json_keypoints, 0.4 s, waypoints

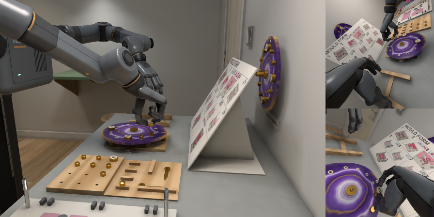R 591 -109 60, 0 -1 -100, 78 63 -1, 8, tips 17 29 108, 25 61 109, 6 45 63, -13 42 57. L 507 156 101, 0 0 -100, -80 60 0, 82, tips 17 3 124, 28 -96 124, 6 -96 125, -17 -96 121. Base. Camera 765 -876 313, -17 95 -25, 98 18 0
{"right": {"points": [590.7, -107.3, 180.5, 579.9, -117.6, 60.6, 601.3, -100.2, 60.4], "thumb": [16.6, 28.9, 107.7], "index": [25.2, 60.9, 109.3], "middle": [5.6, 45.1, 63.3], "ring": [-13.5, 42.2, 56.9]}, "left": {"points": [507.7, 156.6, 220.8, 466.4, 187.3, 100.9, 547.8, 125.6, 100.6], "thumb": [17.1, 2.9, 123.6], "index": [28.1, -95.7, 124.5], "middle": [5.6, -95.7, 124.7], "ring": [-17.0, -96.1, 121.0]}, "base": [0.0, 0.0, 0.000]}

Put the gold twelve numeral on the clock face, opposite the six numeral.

{"right": {"points": [607.0, -73.7, 160.2, 599.4, -80.8, 40.3, 615.1, -68.4, 40.2], "thumb": [19.2, 41.7, 102.1], "index": [24.3, 47.4, 101.6], "middle": [5.6, 45.1, 63.2], "ring": [-13.3, 41.4, 57.5]}, "left": {"points": [507.6, 156.4, 220.8, 466.3, 187.0, 101.0, 547.6, 125.3, 100.7], "thumb": [17.0, 2.1, 123.8], "index": [28.0, -95.9, 124.5], "middle": [5.6, -95.9, 124.7], "ring": [-17.1, -95.9, 121.0]}}
